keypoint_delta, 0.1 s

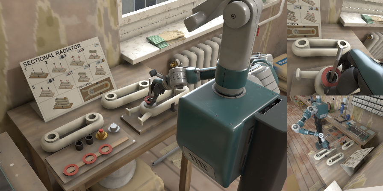R 22 854 1154, -44 90 -6, -12 0 99, 38, tips 16 5 124, 15 72 126, 7 44 66, -10 42 59, -22 40 54. Base. Camera 941, -1 59 81, 100 1 0

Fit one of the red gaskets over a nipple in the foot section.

R499501500498499515502499485t500507500i501494499m500500500r500500500l501500501 B500500500
